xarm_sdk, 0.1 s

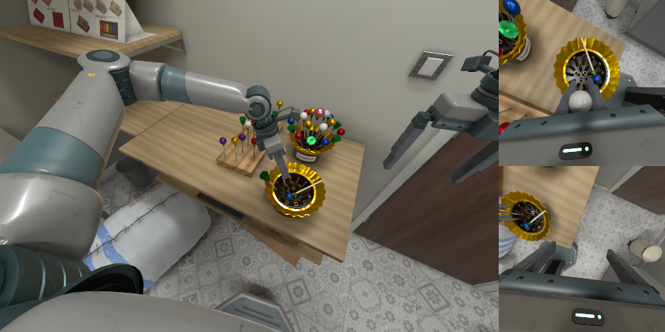R 503 -281 327, 0 0 -100, 0 -100 0, 128. L 551 20 165, 0 -40 -92, -92 -36 16, 29. Base. Camera 131 21 644, 64 19 -75, 28 -96 0
right.set_servo_cartesian([503.4, -281.4, 326.6, 180.0, 0.1, 0.0])
right.set_gripper_position(850)
left.set_servo_cartesian([551.4, 20.0, 164.6, 169.9, -21.5, -64.6])
left.set_gripper_position(190)
base.move(0.0, 0.0, 0.0)

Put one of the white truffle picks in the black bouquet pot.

right.set_servo_cartesian([503.7, -281.5, 326.3, 179.9, 0.1, 0.0])
left.set_servo_cartesian([551.9, 18.2, 163.7, 169.9, -21.5, -64.6])
left.set_gripper_position(183)
